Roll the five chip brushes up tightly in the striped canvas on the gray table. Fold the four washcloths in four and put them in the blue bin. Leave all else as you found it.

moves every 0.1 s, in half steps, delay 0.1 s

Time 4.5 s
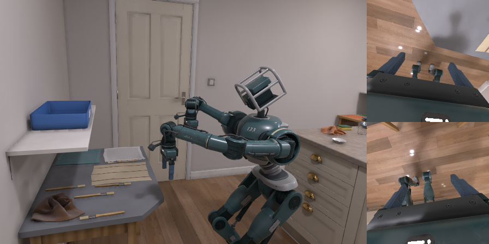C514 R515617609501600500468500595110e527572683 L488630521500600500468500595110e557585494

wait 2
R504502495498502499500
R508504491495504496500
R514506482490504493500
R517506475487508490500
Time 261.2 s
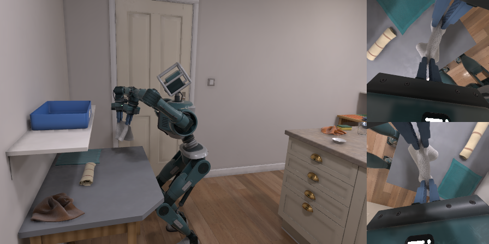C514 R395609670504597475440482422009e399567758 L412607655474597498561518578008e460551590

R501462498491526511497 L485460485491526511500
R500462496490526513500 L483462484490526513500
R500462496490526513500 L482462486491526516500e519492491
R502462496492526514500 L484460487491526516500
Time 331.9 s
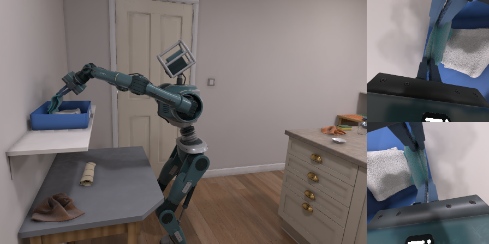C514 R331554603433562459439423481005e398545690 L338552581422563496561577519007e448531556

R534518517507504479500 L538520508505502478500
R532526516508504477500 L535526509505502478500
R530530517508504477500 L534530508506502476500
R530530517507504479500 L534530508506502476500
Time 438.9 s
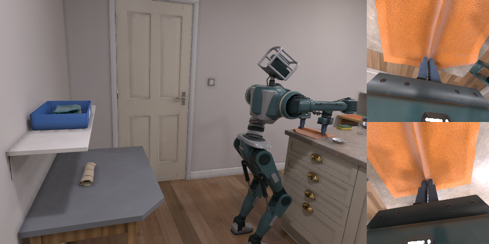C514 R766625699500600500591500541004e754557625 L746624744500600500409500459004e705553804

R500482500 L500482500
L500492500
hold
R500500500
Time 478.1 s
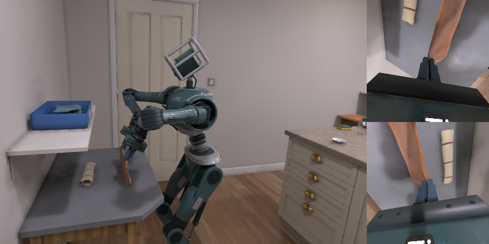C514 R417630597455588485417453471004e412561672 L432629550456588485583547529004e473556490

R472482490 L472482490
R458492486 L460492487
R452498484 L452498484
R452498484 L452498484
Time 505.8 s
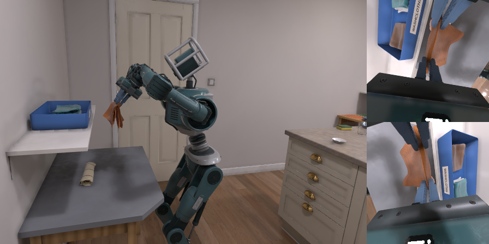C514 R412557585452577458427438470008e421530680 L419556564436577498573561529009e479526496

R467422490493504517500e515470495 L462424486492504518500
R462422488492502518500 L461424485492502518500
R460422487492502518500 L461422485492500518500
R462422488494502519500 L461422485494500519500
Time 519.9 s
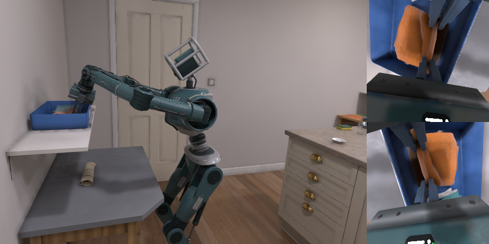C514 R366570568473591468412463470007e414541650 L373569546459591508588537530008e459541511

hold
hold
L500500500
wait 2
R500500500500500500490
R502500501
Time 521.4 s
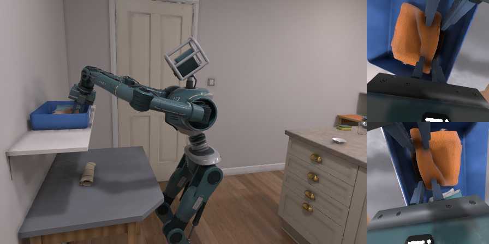C514 R366571568474591469412464469020e413541650 L373570547460591508588536530020e459541511

hold
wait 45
R500500500500500500503 L500500500500500500503
L502498501
R502498501500500500505 L502498501500500500504
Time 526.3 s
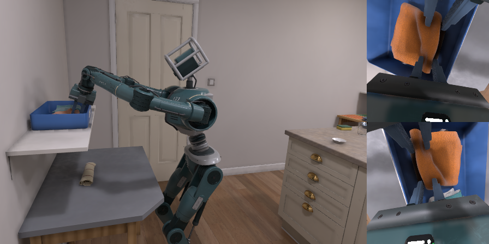C514 R366571568474591469412464469023e413541650 L373570547460591508588536530023e460541511

R504498502 L502498501
R504496502500500500503 L502498501500500500504
L502496501
R504494502 L504494500
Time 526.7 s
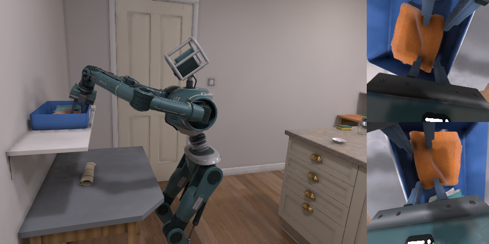C514 R367570568474591469412464469031e414541650 L374569547460591508588536530031e460541511

R506490502 L508490501
R507484503 L509484504
R510484502 L509482504
R509482504e505484504 L507480503
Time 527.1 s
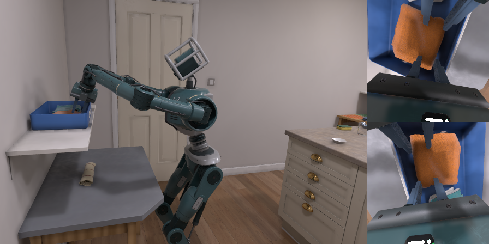C514 R368568569473591469412464469031e414540651 L375567547460591508588536530031e460540510

R509478504 L508476501499500502500
R510472507499500502503 L510474502
R510472507 L511472500499500502500
R509468508498500504500 L513468499498500504503e510478496
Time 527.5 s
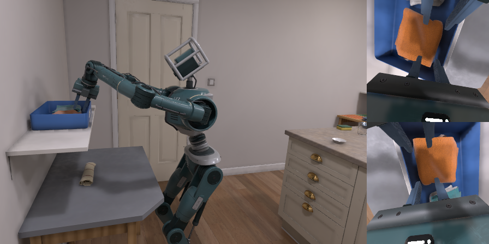C514 R370563570473591468412463470034e415537652 L377562548459591508588537530031e461538510

R511460511498500506500 L516460498498500504500e516474494
R512454514499500506500 L518456494498500506500
R511452515499500506500 L518454494498500506500
R512454514498500506503 L518454494498500506500
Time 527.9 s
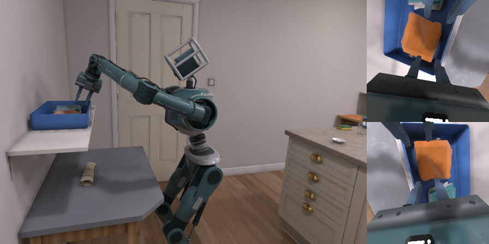C514 R372554572469590468414460470034e416533654 L381553547456589507587541530034e464533509

R511454515498500506500 L515454495498500506500
R508466512498500504500 L512462497
R504482506 L507482499499500502500
hold
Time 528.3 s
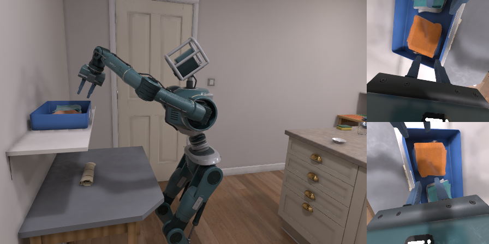C514 R374546575466588466415456470034e417530657 L384544546453588506585544529034e466530508

hold
hold
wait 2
R490516493501500498494 L486514492496498498494
R479530489503502497500 L472526484493496497500
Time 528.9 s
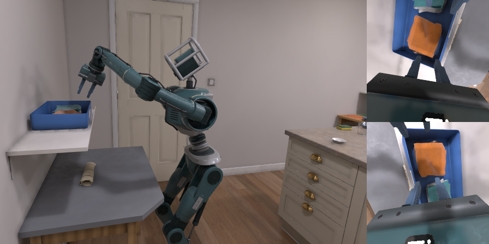C514 R374546575467588466415456470037e418529657 L384544546453588505585544529034e467529508

R473538486503502497500 L465534481491494496500
R475536487502500496494e496508483 L465532481488494497500
R479534489502500494500 L467532480488494497500
R479532489503500497494 L469530480490494498494
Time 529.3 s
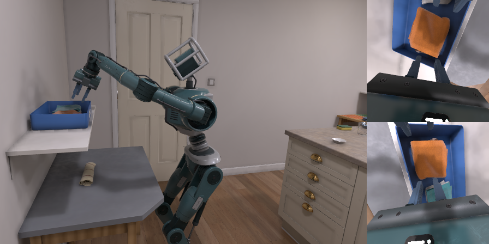C514 R370553572469589468414459470025e416532653 L377551542455589498585544529032e463531512

R483530488503500497500 L474530485490496498494
R488526493501502498494 L479528489493496497494
R491522496501502498500 L482526492494496498494
R491522496503500499496 L482524492494498499494
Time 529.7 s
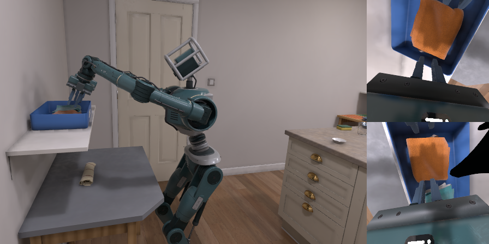C514 R366559570471591470413462470013e416535649 L372557539457590490585544529020e460533517

R492524494 L482526492494498499494
R492524494501500498497 L482526492494496498495
R491522496501502498500 L482526492494496498497
R492522494 L483524493494498498497
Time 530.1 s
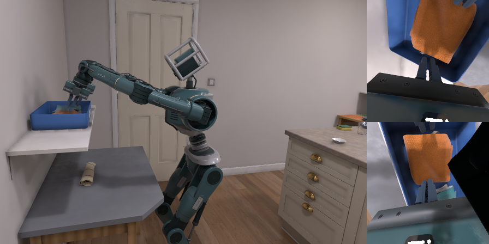C514 R364564569472591471412463469000e415537648 L368563537459590485585544529008e457536520

R493520495503500499500 L490520493496498498500
R496518498 L493516497
R498514499 L494514498
R496514498 L494514498e500500500
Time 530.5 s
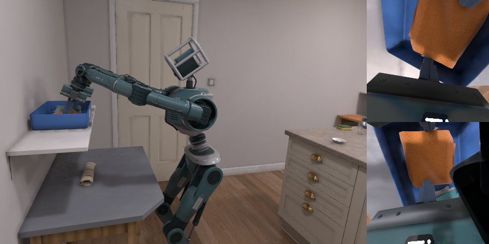C514 R363568568472592472412464469000e415539646 L365567536460590482585543529000e455538523

R496514498 L494514498497500501500
R498516499 L495512496
R498516499 L496514498
R496516498 L494512498
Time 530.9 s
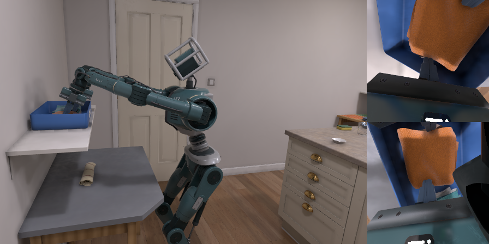C514 R362572568472592472412464469000e414540646 L364570535460590481585544529000e455538523

R496514498 L494514498
R498514499 L494512498498498499500
L498508499
hold
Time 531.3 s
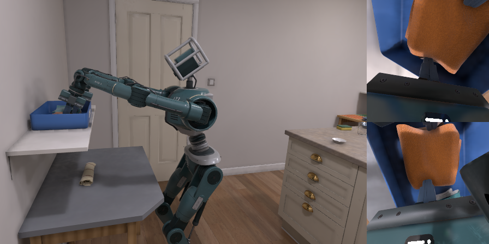C514 R362575568472592472412464469000e414542647 L363573535460590481585544529000e454540524

hold
hold
L490504498
R498502499 L482506497498500504500
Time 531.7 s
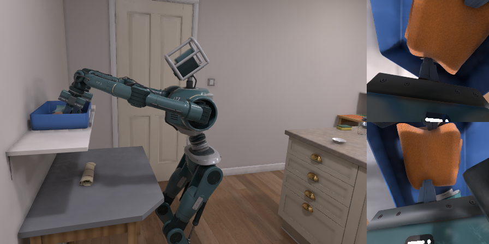C514 R362575568472592472412464469000e414542647 L363573535460590480585544529000e454540524

L477506497
R500502500 L477506497500500504500
L477506499499500506500
L477506497498500506500
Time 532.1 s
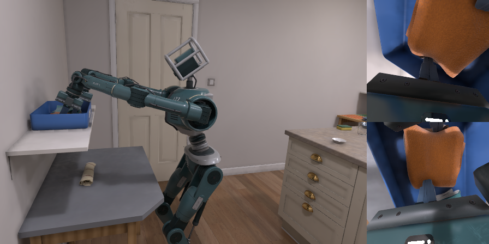C514 R362575568472592472412464469000e414542647 L359574534458589480584546529000e453542528

L479506498498500504500
L484506496498500504500
L486504496
L485504494498500504500
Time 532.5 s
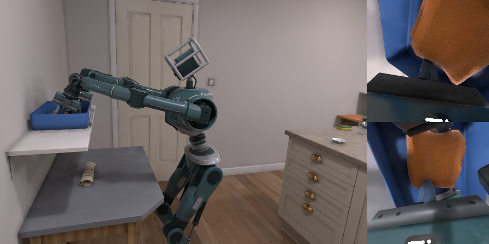C514 R362575568472592472412464469000e414542647 L354575534455587479582549528000e451543532

L484506497498500504500
L484506496498500504500
L486506496498500504500
L488504497
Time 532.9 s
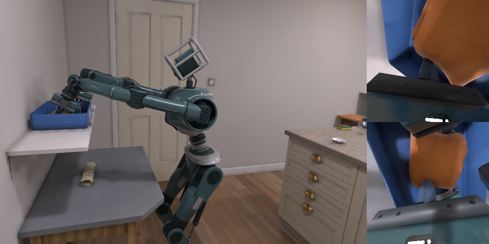C514 R362575568472592472412464469000e414542647 L351576533453586478581552528000e450544536

L494494498499500502500
L504482502499500502500
L509474499
L511472500499500502500
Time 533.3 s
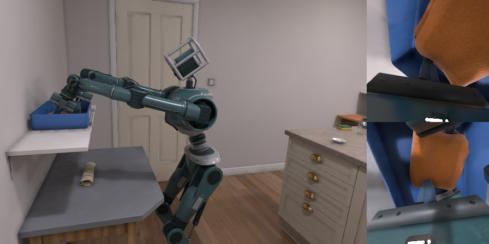C514 R362575568472592472412464469000e414542647 L350575532452585477580553528000e450544537

L510472502
L510474502499500502500
hold
L502494501
